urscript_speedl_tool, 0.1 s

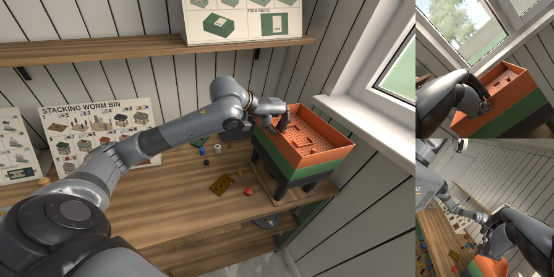R 332 174 83, -44 82 37, -63 -58 52, 24, tips 16 26 124, 25 67 124, 6 67 125, -13 40 66. L 216 333 413, 40 91 11, -88 42 -22, 4, tips 17 -35 123, 24 -56 124, 6 -55 125, -14 -43 56. Base. Head 30 42. Camera 614, 0 67 74, 100 0 0

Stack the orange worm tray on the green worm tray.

speedl(in_tool([0.000, 0.000, 0.000, 0.00, 0.00, 0.00]), a=5) # right
rq_move(191) # right
set_thumb([0.000, 0.000, 0.000]) # right
set_index([0.000, 0.000, 0.000]) # right
set_middle([0.000, 0.000, 0.000]) # right
set_ring([0.000, 0.000, 0.000]) # right
speedl(in_tool([-0.003, -0.070, -0.155, 0.00, 0.00, 0.00]), a=5) # left
rq_move(185) # left
set_thumb([0.000, 0.064, -0.005]) # left
set_index([0.001, -0.057, 0.004]) # left
set_middle([0.000, -0.055, -0.005]) # left
set_ring([0.000, 0.000, 0.020]) # left
set_base([0.000, 0.000, 0.00])
set_head([0.00, 0.00])
